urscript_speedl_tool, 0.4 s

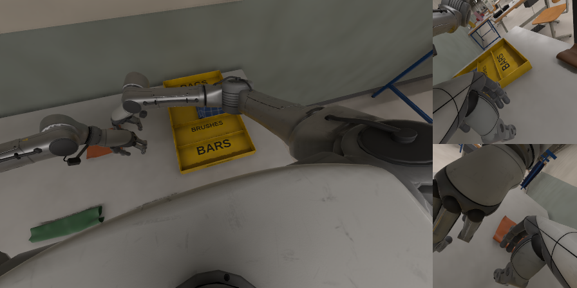R -375 561 339, -3 100 -1, -95 -3 -32, 41, tips 14 22 134, 25 80 135, 7 80 135, -11 43 71. L -339 561 233, -3 100 0, -95 -3 -32, 41, tips 14 -22 134, 25 -79 135, 7 -79 135, -11 -44 71. Base. Camera 1461, 0 90 44, 100 0 0

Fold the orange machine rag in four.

speedl(in_tool([0.080, 0.115, 0.022, -0.03, 0.00, 0.00]), a=5) # right
rq_move(152) # right
set_thumb([0.000, 0.000, 0.000]) # right
set_index([0.000, 0.000, 0.000]) # right
set_middle([0.000, 0.000, 0.000]) # right
set_ring([0.000, 0.000, 0.000]) # right
speedl(in_tool([0.080, 0.113, 0.023, -0.03, 0.00, -0.02]), a=5) # left
rq_move(155) # left
set_thumb([0.000, 0.000, 0.000]) # left
set_index([0.000, 0.000, 0.000]) # left
set_middle([0.000, 0.000, 0.000]) # left
set_ring([0.000, 0.000, 0.000]) # left
set_base([0.000, 0.000, 0.000])
